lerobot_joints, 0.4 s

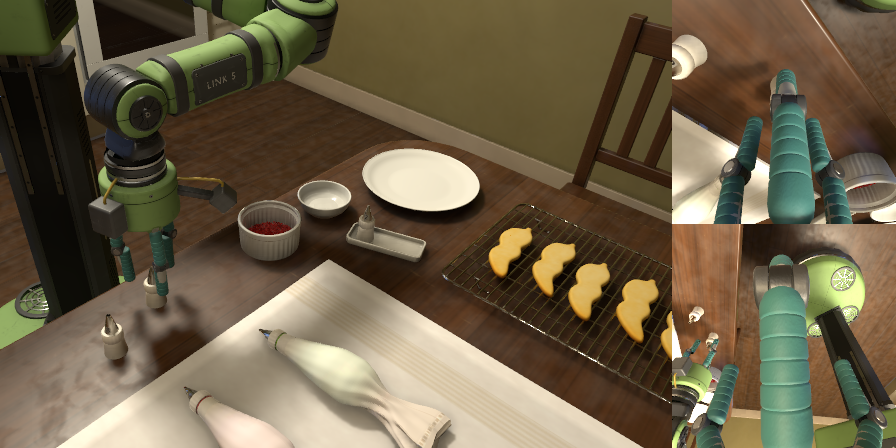R joints 109 11 -87 79 -73 100 -111, 476 2 295, 0 0 -100, 0 -100 0, 102. L joints 53 69 -65 117 75 -88 -14, 397 303 50, 0 0 -100, -87 -50 0, 45. Torso joints 661. Camera 975 458 551, -80 10 -59, 8 100 6
{"right_j1.pos": 108.8, "right_j2.pos": 11.2, "right_j3.pos": -86.8, "right_j4.pos": 78.5, "right_j5.pos": -73.1, "right_j6.pos": 100.1, "right_j7.pos": -110.6, "right_grip.pos": 100, "left_j1.pos": 53.2, "left_j2.pos": 68.5, "left_j3.pos": -64.5, "left_j4.pos": 117.2, "left_j5.pos": 74.7, "left_j6.pos": -87.7, "left_j7.pos": -14.0, "left_grip.pos": 44, "t1.pos": 660.7}

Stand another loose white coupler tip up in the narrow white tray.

{"right_j1.pos": 108.8, "right_j2.pos": 11.2, "right_j3.pos": -86.8, "right_j4.pos": 78.6, "right_j5.pos": -73.1, "right_j6.pos": 100.1, "right_j7.pos": -110.6, "right_grip.pos": 100, "left_j1.pos": 50.9, "left_j2.pos": 67.8, "left_j3.pos": -65.8, "left_j4.pos": 116.1, "left_j5.pos": 72.1, "left_j6.pos": -84.9, "left_j7.pos": -14.2, "left_grip.pos": 44, "t1.pos": 660.7}
